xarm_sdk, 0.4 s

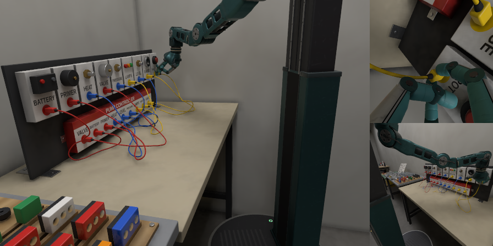R 481 -529 200, 68 -20 -71, 68 -20 71, 23, tips 0 27 114, 14 8 151, -13 8 150. Base. Camera 312 962 372, 3 -95 -30, -100 -1 -5
arm.set_servo_cartesian([481.0, -529.5, 200.0, 134.8, 0.1, 73.8])
arm.set_gripper_position(132)
arm.move_thumb(0.0, 27.4, 113.8)
arm.move_index(14.4, 8.3, 151.0)
arm.move_middle(-13.4, 7.7, 150.0)
base.move(0.0, 0.0, 0.0)

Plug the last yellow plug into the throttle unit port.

arm.set_servo_cartesian([479.4, -528.0, 199.9, 135.0, 0.0, 73.9])
arm.set_gripper_position(231)
arm.move_thumb(0.0, 27.2, 113.1)
arm.move_index(25.0, 14.7, 149.4)
arm.move_middle(-24.6, 14.2, 147.9)
base.move(-0.3, 0.0, 0.0)
